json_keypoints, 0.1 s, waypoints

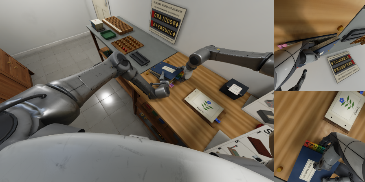R 688 -239 970, 61 42 -67, -47 -49 -74, 60, tips 12 13 134, 25 89 135, 6 89 135, -12 88 132. L 695 -122 985, 91 -4 40, -39 21 90, 35, tips 25 -84 118, 33 -131 124, 6 -139 132, -21 -131 125. Base. Head 9 57. Camera 126 8 1513, 53 9 -84, 16 -99 0
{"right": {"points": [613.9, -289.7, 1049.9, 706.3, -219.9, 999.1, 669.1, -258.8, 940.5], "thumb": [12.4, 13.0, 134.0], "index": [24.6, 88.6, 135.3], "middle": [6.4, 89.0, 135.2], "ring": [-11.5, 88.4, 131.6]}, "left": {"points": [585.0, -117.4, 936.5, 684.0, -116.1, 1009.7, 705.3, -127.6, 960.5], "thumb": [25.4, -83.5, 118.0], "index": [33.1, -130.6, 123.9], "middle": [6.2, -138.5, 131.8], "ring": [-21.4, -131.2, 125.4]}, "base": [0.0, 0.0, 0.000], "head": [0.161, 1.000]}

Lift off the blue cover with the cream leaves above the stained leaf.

{"right": {"points": [614.3, -289.7, 1050.0, 706.1, -220.1, 998.2, 668.9, -259.0, 940.3], "thumb": [12.2, 12.7, 134.0], "index": [24.7, 88.4, 135.3], "middle": [6.3, 88.8, 135.3], "ring": [-11.5, 89.5, 131.8]}, "left": {"points": [585.4, -117.4, 937.5, 688.1, -117.9, 1002.1, 702.2, -125.6, 969.3], "thumb": [26.5, -89.4, 115.2], "index": [33.0, -126.9, 126.1], "middle": [6.2, -135.7, 133.5], "ring": [-21.2, -127.5, 127.5]}, "base": [-0.1, 0.0, 0.001], "head": [0.153, 0.997]}
